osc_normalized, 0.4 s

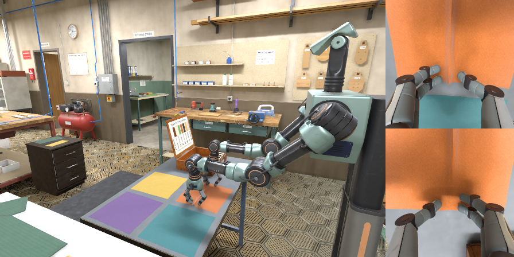R 592 -113 817, 3 12 -99, 100 -1 3, 31, tips 0 -24 144, 12 26 146, -12 23 145. L 602 110 816, 3 -12 -99, -100 1 -3, 30, tips 0 23 144, 12 -26 146, -12 -22 145. Base. Camera 192 1013 1458, 41 -88 -24, -91 -42 0

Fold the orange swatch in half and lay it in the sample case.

[0.016, -0.001, 0.025, -0.004, -0.014, -0.001, 0.25, 0.000, -0.020, 0.004, 0.000, 0.000, 0.000, 0.000, 0.026, 0.006, 0.015, 0.001, 0.017, 0.003, -0.010, 0.001, 0.23, 0.000, 0.027, 0.006, 0.000, 0.000, 0.000, 0.000, -0.029, 0.001, 0.000, 0.000, 0.000]
